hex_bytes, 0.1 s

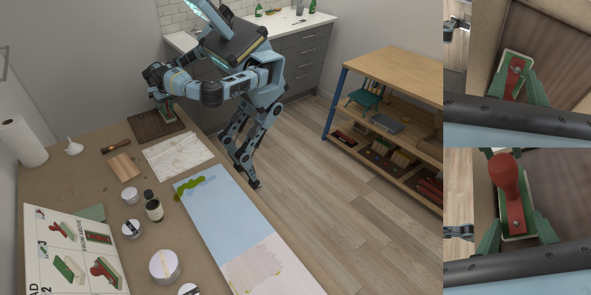R -369 800 1237, 37 64 -67, -88 0 -48, 51. L -317 765 1143, 0 100 -1, -81 -1 -59, 30. Base. Camera 845, -3 68 74, 100 4 0

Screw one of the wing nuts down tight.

8008008008008008009FE7FB80080C7FF8017A5B9C800800800
